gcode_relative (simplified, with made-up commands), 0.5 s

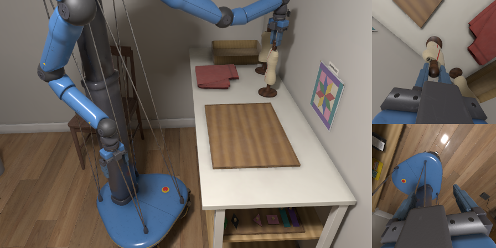R 92 -216 772, 0 0 -100, -27 -96 0, 94. L 506 682 1109, 0 0 -100, -89 45 0, 28. Base. Camera 839 -885 1683, -41 70 -58, 88 48 -3

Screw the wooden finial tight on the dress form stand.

T2 G91 G1 X0.1 Y0.8 Z0.5 A0.0 B0.0 C7.4 S35.6
